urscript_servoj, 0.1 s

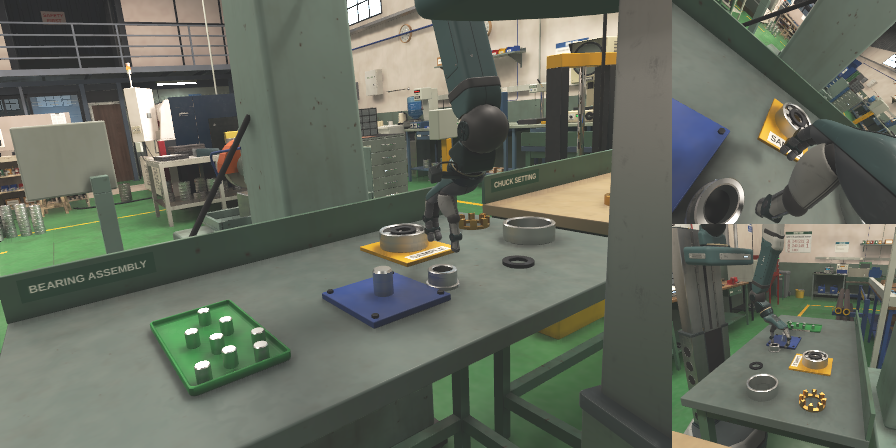R joints -1 79 122 -58 0, 420 20 68, 0 0 -100, 100 1 0, 67, tips 15 6 125, 21 88 125, 4 88 125. Torso joints 969. Base. Camera -348 425 318, 94 -24 -23, -27 -96 -9
servoj([-0.0129, 1.3800, 2.1322, -1.0163, -0.0022])
rq_move(76)
set_thumb([0.015, 0.006, 0.125])
set_index([0.021, 0.088, 0.125])
set_middle([0.004, 0.088, 0.125])
set_torso([0.969])
set_base([0.000, 0.000, 0.0000])

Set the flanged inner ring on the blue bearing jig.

servoj([-0.0221, 1.3698, 2.1577, -1.0318, -0.0019])
set_base([0.000, 0.000, -0.0002])
